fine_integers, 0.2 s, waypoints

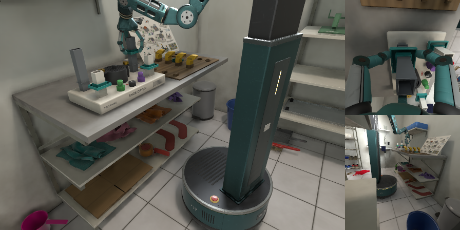R 432 310 959, -3 -3 -100, -97 25 3, 62, tips 0 -38 152, 37 21 152, -33 19 152. Base. Camera -526 814 1199, 68 -53 -50, -63 -78 -2
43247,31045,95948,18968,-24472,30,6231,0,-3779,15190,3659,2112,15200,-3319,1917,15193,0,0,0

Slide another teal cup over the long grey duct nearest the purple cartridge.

43280,31040,93890,18960,-24470,38,4725,100,-2666,14889,2408,783,14807,-2512,1712,14998,0,0,1
